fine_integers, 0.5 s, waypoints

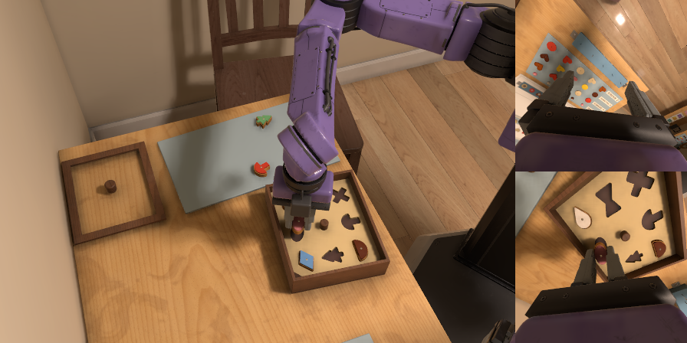R 463 -386 877, 0 0 -100, -48 88 0, 23. L 581 4 1028, 0 0 -100, 0 100 0, 94. Base. Camera 921 -141 1694, -49 -36 -80, -59 80 0
46318,-38595,87678,-7812,30395,-30,2283,58074,443,102795,16,31404,-4,9400,0,0,0

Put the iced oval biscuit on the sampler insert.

46308,-38571,85251,-7828,30397,-30,1789,58084,451,102783,14,31406,-9,9400,24,3,1
